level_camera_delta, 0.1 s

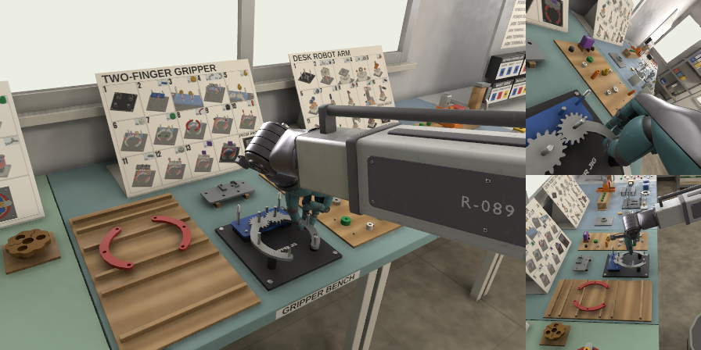R 107 469 671, 8 100 -5, 69 -2 73, 11, tips 15 34 122, 24 61 123, 6 60 123, -8 29 64, -17 31 56. Base. Camera 510, 2 48 88, 100 -5 0

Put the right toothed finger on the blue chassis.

R500500499500500500489t501503499i499499500m501498500r500499499l501500501 B500500500
